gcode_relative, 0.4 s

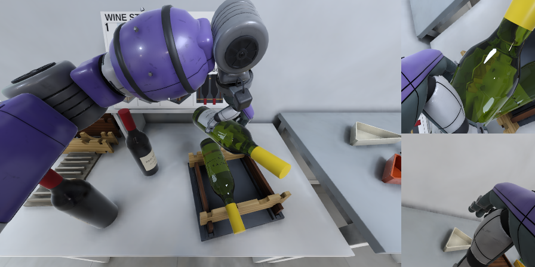R 388 -440 395, 32 -22 -92, 76 -52 38, 96, tips 15 -12 123, 21 106 124, 4 106 125, -13 107 122. L 450 -57 268, 17 44 -88, -34 87 37, 66, tips 18 -7 125, 21 -87 125, 4 -88 125, -13 -86 122. Base. Head 0 43. Camera 172 0 512, 73 0 -68, 0 -100 0

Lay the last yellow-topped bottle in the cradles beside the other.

T2 G91 G1 X-4.1 Y-67.9 Z-61.9 A9.4 B-6.3 C-11.7 S51.4
T2 M100 (thumb) -1.5 -0.1 0.0
